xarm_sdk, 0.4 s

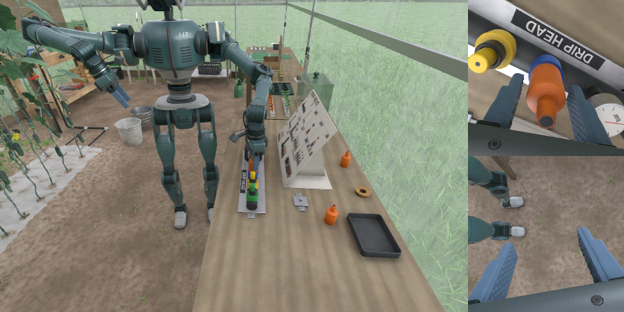R 381 -174 304, -6 43 -90, 99 16 1, 66. L 586 297 101, 0 -1 -100, -100 -5 0, 48. Base. Camera 1322 128 648, -82 10 -56, 13 99 -1
right.set_servo_cartesian([380.6, -173.6, 303.9, 179.6, -25.5, 99.4])
right.set_gripper_position(507)
left.set_servo_cartesian([585.8, 296.9, 101.4, 179.8, -0.6, -87.0])
left.set_gripper_position(369)
base.move(0.0, 0.0, 0.0)

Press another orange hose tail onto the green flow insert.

right.set_servo_cartesian([381.2, -173.6, 303.4, 179.6, -25.5, 99.3])
left.set_servo_cartesian([585.4, 297.5, 141.8, 179.8, -0.7, -87.0])
